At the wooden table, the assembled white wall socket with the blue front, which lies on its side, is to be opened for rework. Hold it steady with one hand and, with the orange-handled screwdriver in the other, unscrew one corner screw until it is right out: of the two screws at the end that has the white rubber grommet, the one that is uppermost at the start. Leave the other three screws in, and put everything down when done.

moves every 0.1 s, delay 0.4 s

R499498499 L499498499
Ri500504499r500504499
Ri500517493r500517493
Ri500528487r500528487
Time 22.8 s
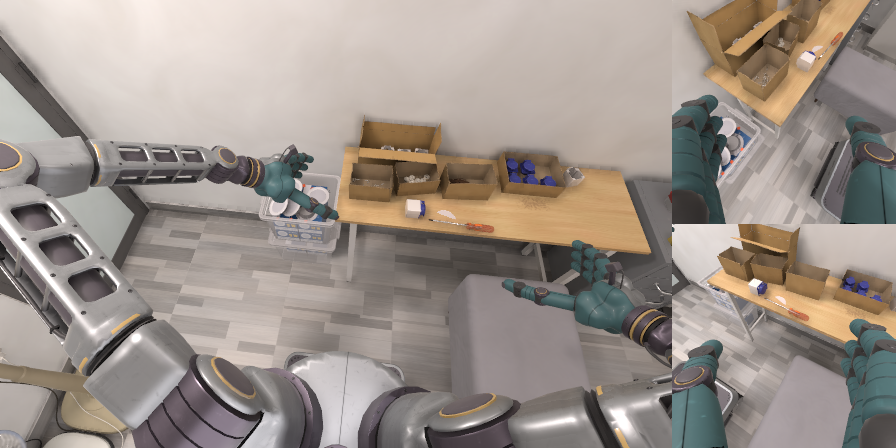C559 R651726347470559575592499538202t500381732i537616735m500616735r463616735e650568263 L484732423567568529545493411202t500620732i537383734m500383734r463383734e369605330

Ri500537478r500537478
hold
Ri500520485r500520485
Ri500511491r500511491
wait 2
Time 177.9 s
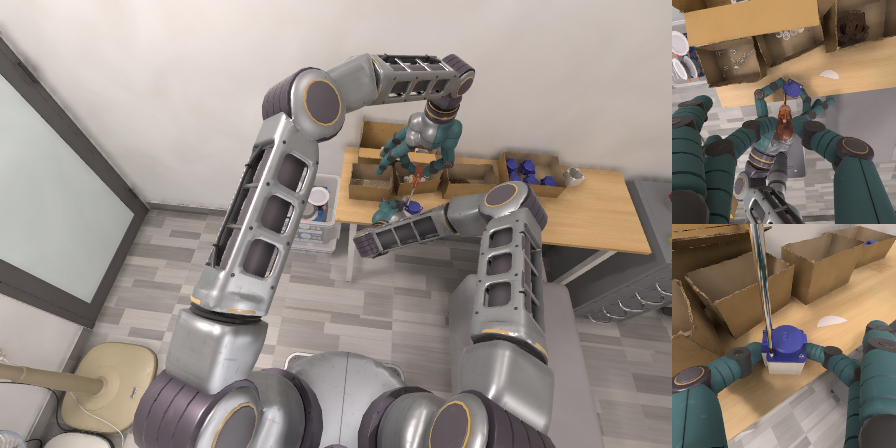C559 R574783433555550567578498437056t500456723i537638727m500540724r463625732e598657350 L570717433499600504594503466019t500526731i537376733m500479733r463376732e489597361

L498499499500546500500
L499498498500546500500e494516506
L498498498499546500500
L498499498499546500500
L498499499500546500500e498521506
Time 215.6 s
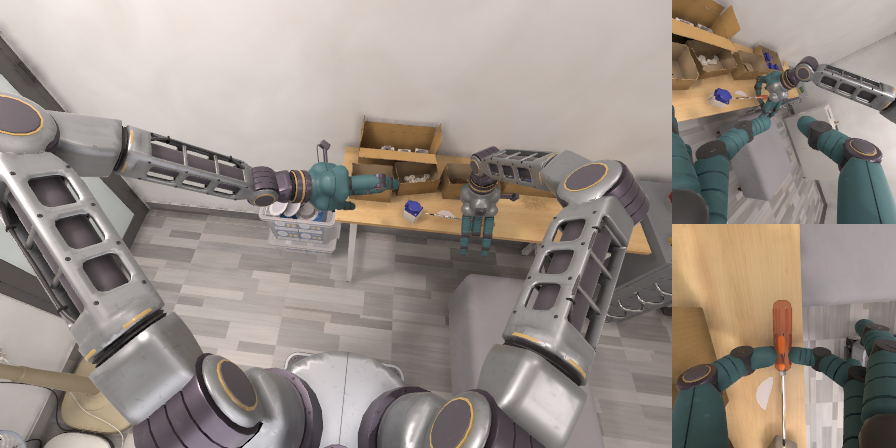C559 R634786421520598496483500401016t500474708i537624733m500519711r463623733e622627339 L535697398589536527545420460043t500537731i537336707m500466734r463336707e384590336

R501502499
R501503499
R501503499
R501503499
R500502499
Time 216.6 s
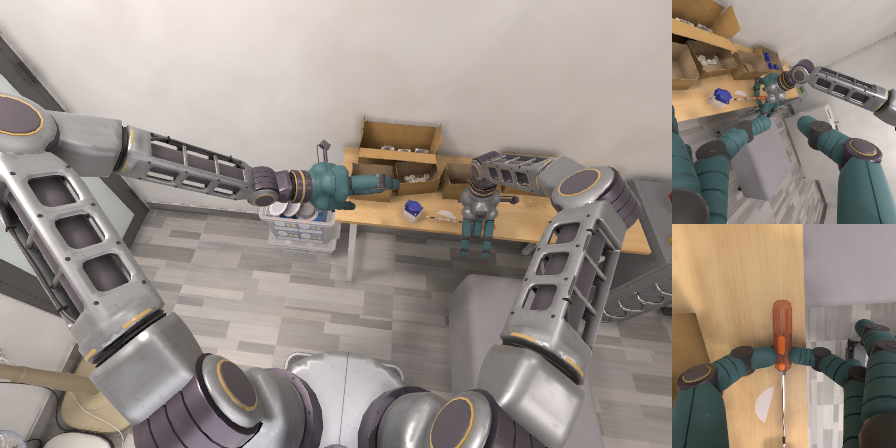C559 R636791422520598496483500401016t500474708i537624733m500519711r463623733e622632340 L535696398589536527545420460043t500537731i537336707m500466734r463336707e384590336

Ri500501500m500490495
hold
R499498499
Rt500504498m500493497
Rt500501499m500498499
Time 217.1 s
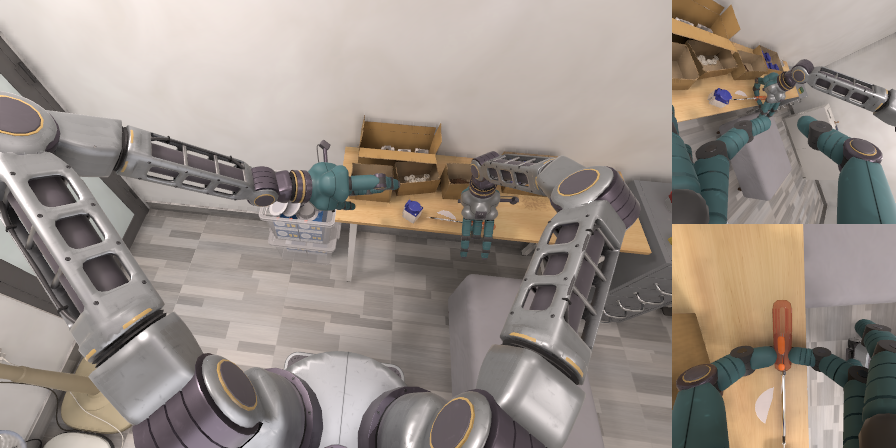C559 R636791422521598497483500401016t500474708i537623732m500519711r463624732e622632340 L535697398589536527544420460043t500537731i537336707m500466734r463336707e384590337

R500499499t500499500m500501500
Rt500498500
Rt500498500m500502500
Rt500497500m500503500
Rt500493500i500511494m500510500r500511495
Rt500486501i500522488m500516500r500525486
R499496499t500484502i500522488r500527485
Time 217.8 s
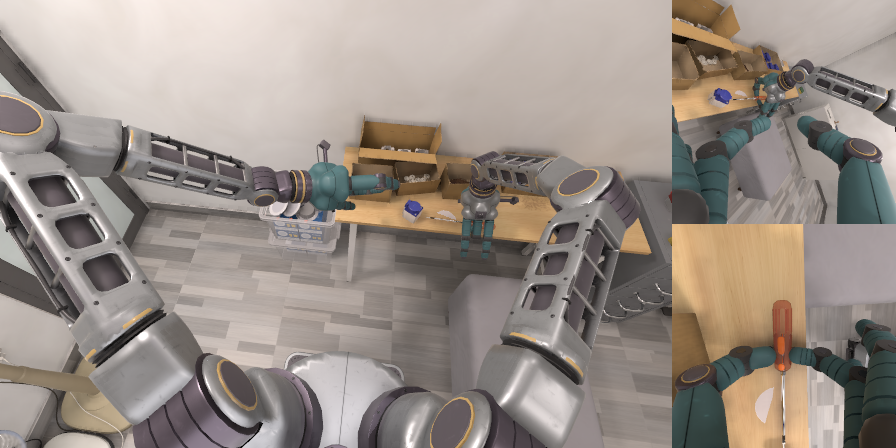C559 R636791422521598497483500401019t500473708i537624732m500520711r463624732e622632340 L535696398589536527544420460043t500537731i537336707m500466734r463336707e384590337

R497489499t500486502i500521486m500508500r500525484
R496480500t500493501i500519486r500517488
R494471499t500502499i500516488r500510491
R492466496t500506499i500511492r500505495
R491461491t500506499r500506495
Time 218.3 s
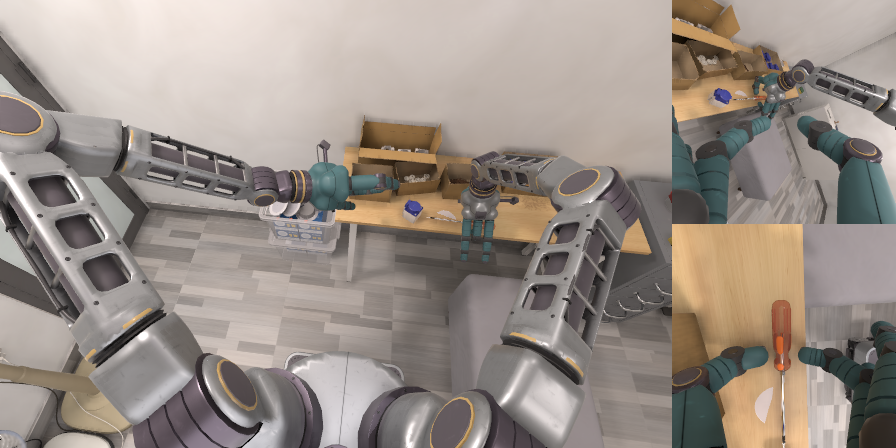C559 R636791422521598497483500401048t500459709i537645721m500535711r463649719e622632340 L535696398589536527544420460043t500537731i537336707m500466734r463336707e384590337

R490457486i500501499r500506494
R489455481r500506494
R488456479i500502498r500505495
R489460481r500504496e503472488
R491465484i500503497r500504496e503479489
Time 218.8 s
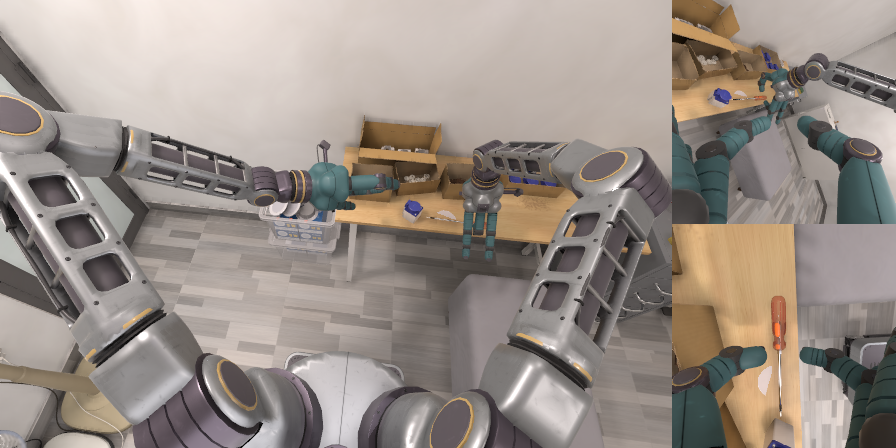C559 R632774419521598498483502401048t500460708i537663708m500536711r463659711e623617337 L535697398589536527544420460043t500537731i537336707m500466734r463336707e384590336

R493472487r500504496e502486492
R494479490r500504496
R497488494r500504496
hold
Rr500504497
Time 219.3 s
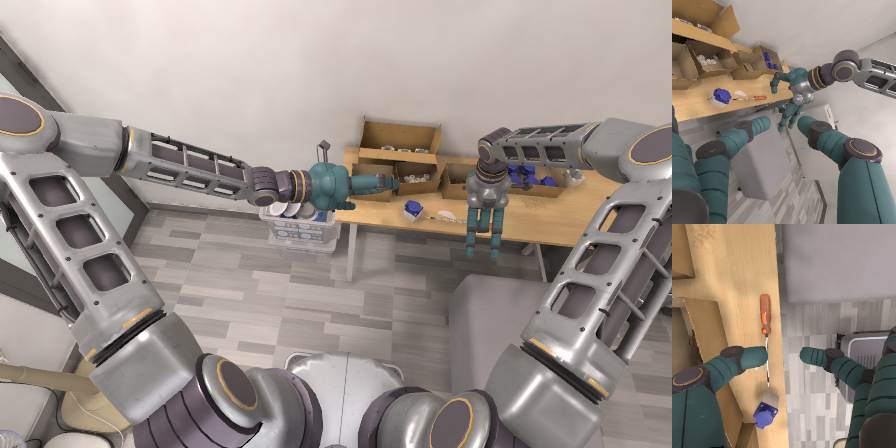C559 R627753410521598499484502401047t500461708i537662709m500536711r463657713e624595329 L535696398589536527544420460043t500537731i537336707m500466734r463336707e384591337

Rr500504496
hold
R499498498r500506494
Rr500506495
hold
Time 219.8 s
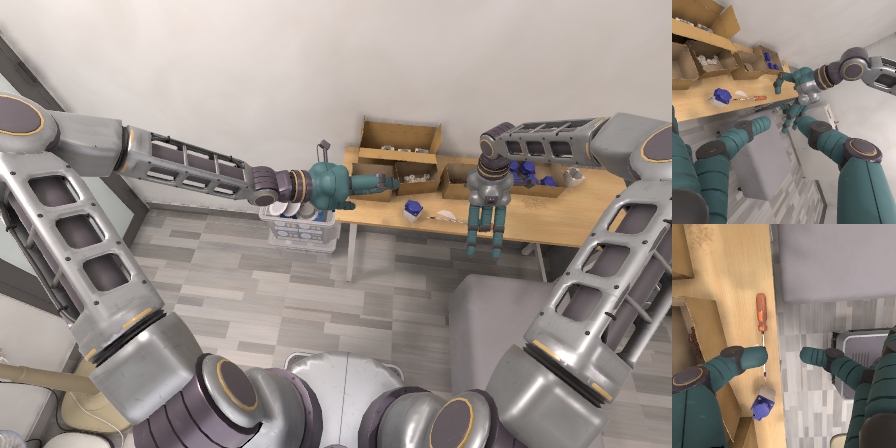C559 R625749408521598497483500401047t500461708i537661709m500536711r463655715e625591327 L535696398589536527544420460043t500537731i537336707m500466734r463336707e384590337

hold
Rr500506494
Rr500506494
hold
Rr500509492
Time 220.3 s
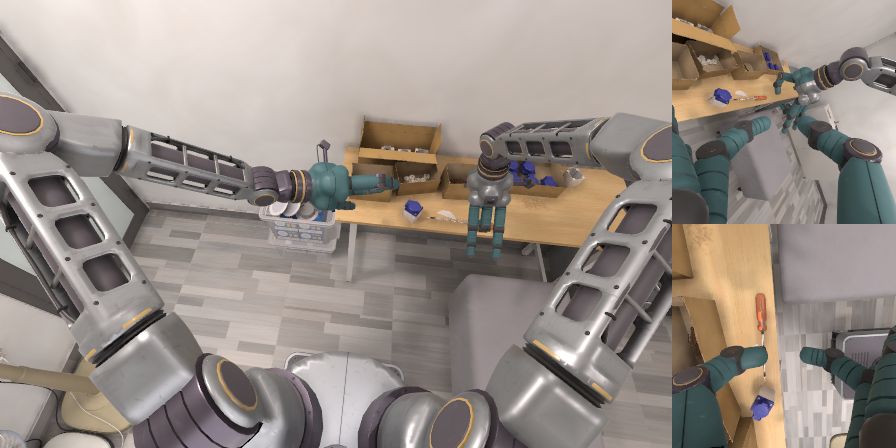C559 R625749408521598497483500401047t500461708i537661709m500536711r463656714e625591327 L535696398589536527545420460043t500537731i537336707m500466734r463336707e384590337

hold
hold
hold
Rr500506494
Rr500506494
hold
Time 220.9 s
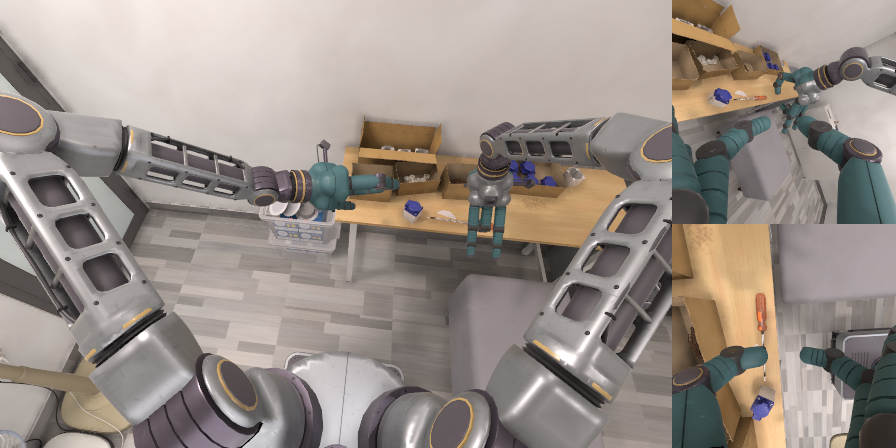C559 R625749408521598497483500401047t500461708i537661709m500536711r463658712e625591327 L535696398589536527544420460043t500537731i537336707m500466734r463336707e384590337

Rr500504496
hold
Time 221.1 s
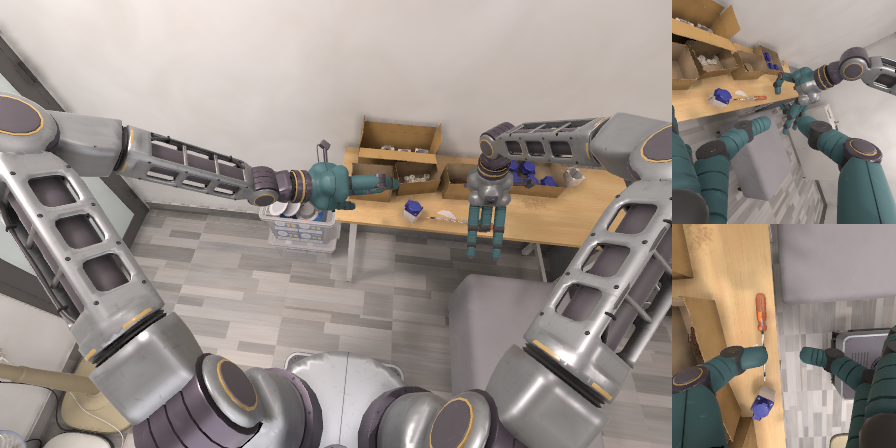C559 R625750408521598497483500401047t500461708i537661709m500536711r463660711e625591327 L535696398589536527544420460043t500537731i537336707m500466734r463336707e384590337

Rr500504496
Rr500504496
Rr500504496
Rr500504496
Rr500504496
Rr500508493
hold
hold
Rr500506494
hold
Rr500504496
Rr500506494
Rr500506494
Rr500506494
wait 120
done
